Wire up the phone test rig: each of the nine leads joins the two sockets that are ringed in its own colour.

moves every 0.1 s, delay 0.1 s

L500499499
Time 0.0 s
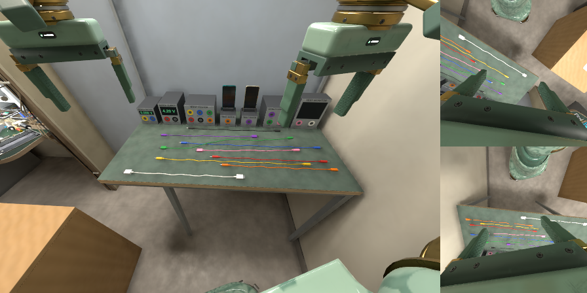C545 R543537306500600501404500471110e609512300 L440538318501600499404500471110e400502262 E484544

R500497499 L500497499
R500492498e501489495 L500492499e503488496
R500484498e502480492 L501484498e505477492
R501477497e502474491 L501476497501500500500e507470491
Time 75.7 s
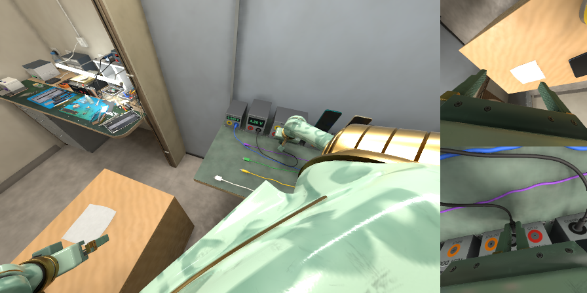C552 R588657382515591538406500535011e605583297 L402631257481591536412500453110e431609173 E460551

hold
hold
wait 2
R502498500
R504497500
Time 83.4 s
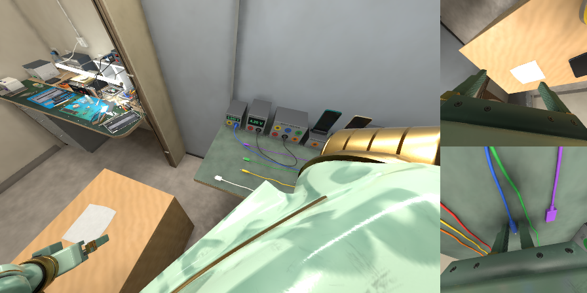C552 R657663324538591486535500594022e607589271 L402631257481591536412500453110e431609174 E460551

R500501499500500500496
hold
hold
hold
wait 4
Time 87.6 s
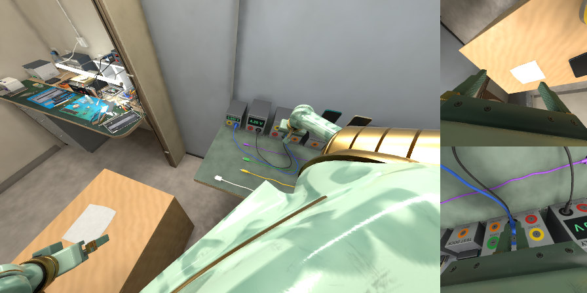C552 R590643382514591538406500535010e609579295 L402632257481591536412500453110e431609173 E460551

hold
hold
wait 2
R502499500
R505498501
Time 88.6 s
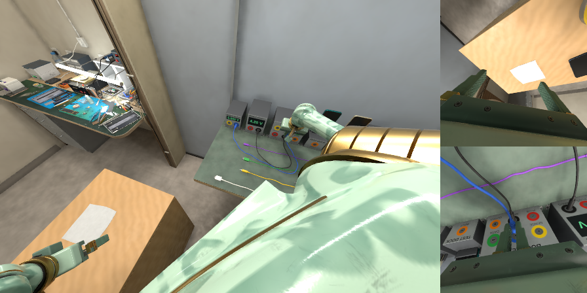C552 R592643383514591538406500535010e609579296 L402632257481591536412500453110e431609173 E460551

R502500506
R502499505
hold
R501499502
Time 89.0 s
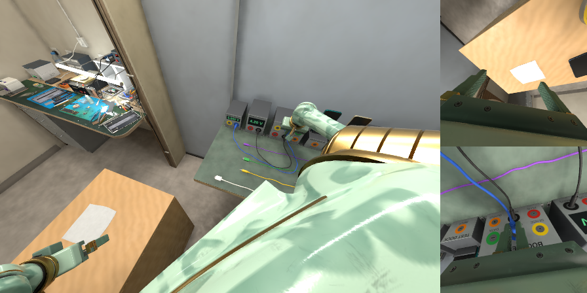C552 R593643385514592538406500535010e609578298 L402632257481591536412500453110e431609173 E460551

hold
hold
R503499505
R504499508
R505500509
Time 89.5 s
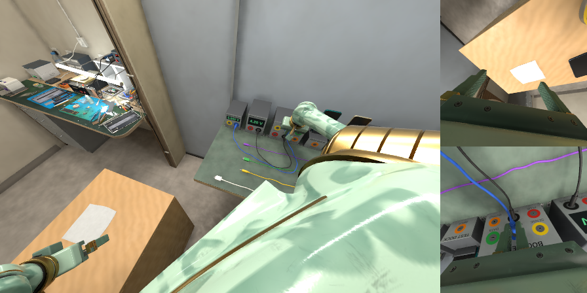C552 R593643386514592537406500535010e608578298 L402632257481591536412500453110e431609174 E460551

R505500510
hold
R504500507
hold
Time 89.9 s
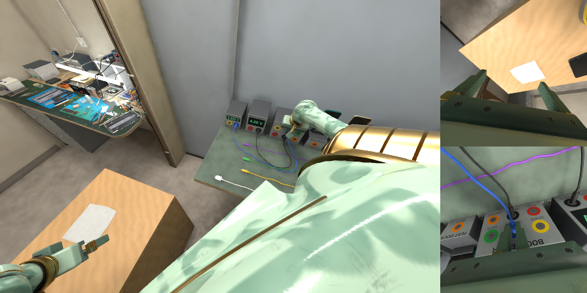C551 R594643388513592537406499535010e608578301 L402632257481591536412500453110e431609174 E460551

hold
hold
R502500502
R500499499e503498496
R500499498
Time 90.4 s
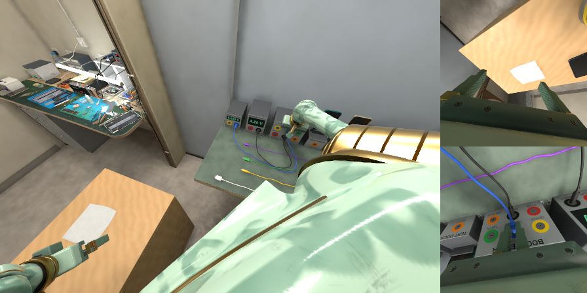C551 R594643388513592537406500535010e608578300 L402632257481591536412500453110e431609174 E460551

hold
hold
R500499498500500500515
hold
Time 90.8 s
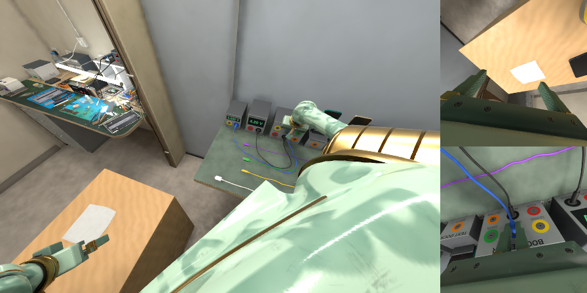C552 R594643387514591538406500535010e608577299 L402632257481592536412500453110e431609173 E460551

hold
hold
R499495498
R498487494
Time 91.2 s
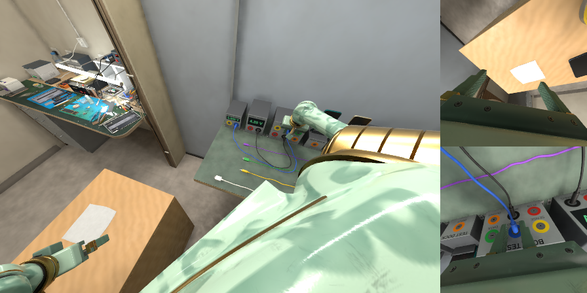C552 R594643387514591538406500535025e608577299 L402632257481591536412500453110e431609173 E460551

R495480486
R491475477
R486479470500496500500
R482488466500489500500
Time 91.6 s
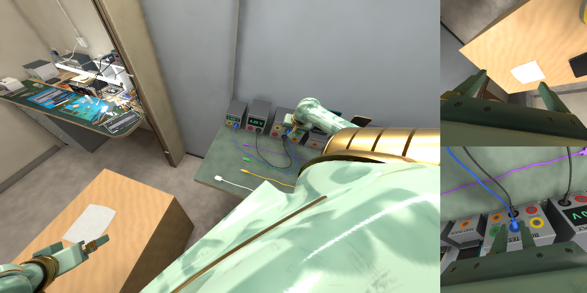C552 R592635381514591538406500535025e612575295 L402632257481591536412500453110e431609173 E460551

R480496468500484500500
R480500474500481500500
R482501480500480500500
R483502482499480500500
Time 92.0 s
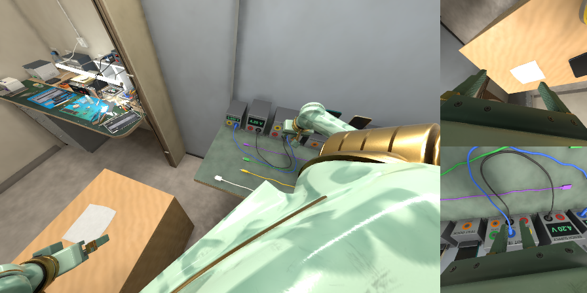C552 R584632369506591541401500516025e615575284 L402632257481591536412500453110e431609174 E460551

R484502483499481500500
R484502483500481500500
R484502483500480501500
R484502484500480501500
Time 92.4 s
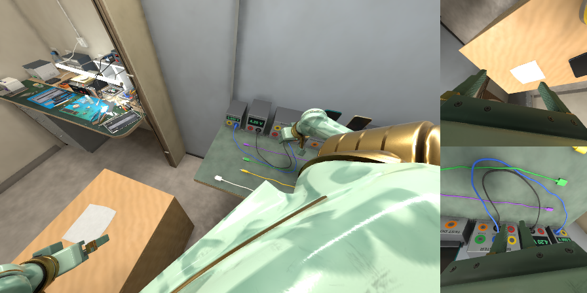C552 R578633362495591540401500487025e617574279 L402632257481591536412500453110e431609173 E460551

R484502484500481500497e501501489
R485502483500481500497e499504488
R485501483500480500500e496509487
R485501483500480500500e497507489
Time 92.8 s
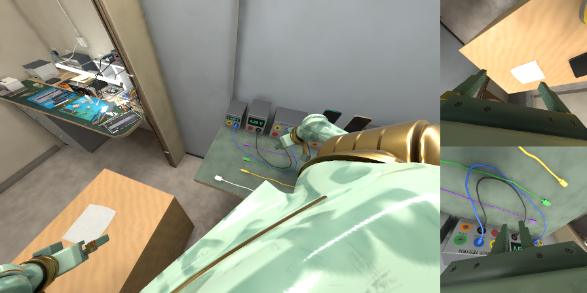C552 R571633355484591537408500460022e617574274 L402632257481592536412500453110e431609173 E460551

R484502483500480501500
R484502483500481501500
R485502482500481500500e500500495
R485501482500480500500e496507493
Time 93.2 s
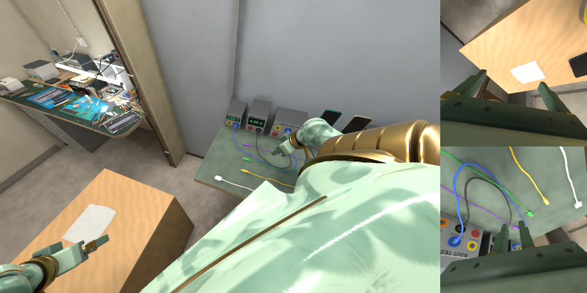C552 R565634348474591531423500436022e617575271 L402631257481591536412500453110e431609173 E460551

R485501482500480500500e497505495
R485502483500480500500
R486502482500481500500
R486502482500481500500
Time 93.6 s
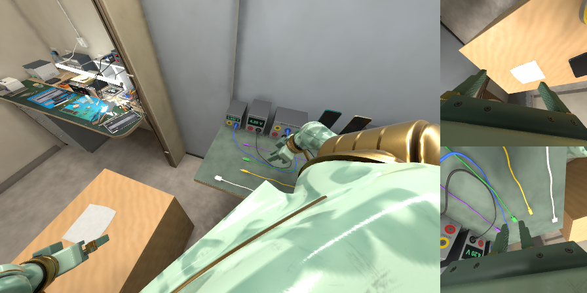C552 R558635341466591523445500417022e616576269 L402632257481591536412500453110e431609173 E460551

R485502482500480500500
R486502482500480500500
R487501482500481500500
R487501482500481500500
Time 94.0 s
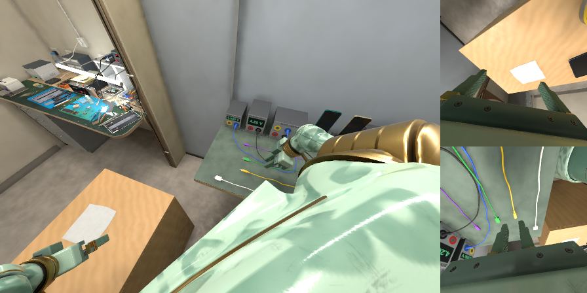C552 R552636333461591512471500404022e617574271 L402632257481591536412500453110e431609173 E460551

R488501484500482500500e500499508
R490501486499485500500
R493501491499490500500
R497501495
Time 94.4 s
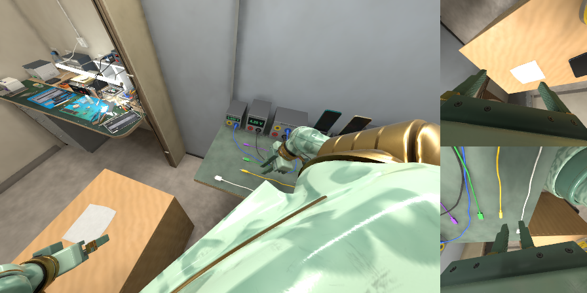C552 R547637327459591502496500400022e618573274 L402632257481591536412500453110e431609173 E460551

R499500499
hold
hold
B499498496
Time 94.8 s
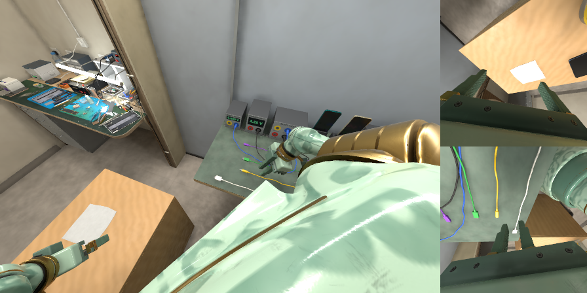C552 R546637326460591500500500400022e618573276 L402632257481591536412500453110e431609173 E460551

B496493484
B492486466
R503500500500500501500 B488479450
B485474438
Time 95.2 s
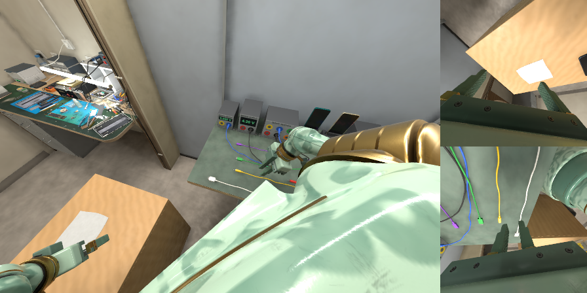C552 R546637326460592500499500400022e616573278 L402632257481592536412500453110e431609172 E460551

B484471432
B484471432
B485473437
B487477446
